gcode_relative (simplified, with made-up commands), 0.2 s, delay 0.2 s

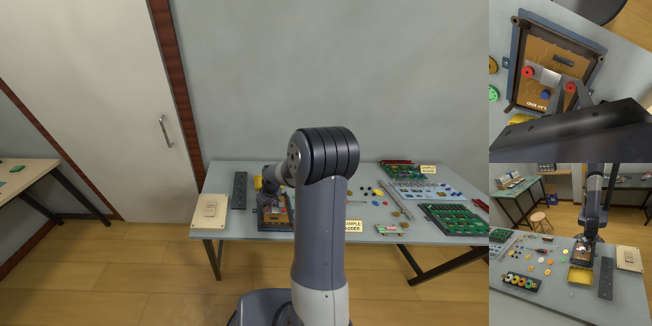R 478 55 852, 0 0 -100, -62 78 0, 27. Base. Camera 26 155 1504, 77 1 -64, 2 -100 0

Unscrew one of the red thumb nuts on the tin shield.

G91 G1 X0.0 Y0.0 Z0.0 A0.1 B0.0 C0.6 S13.7
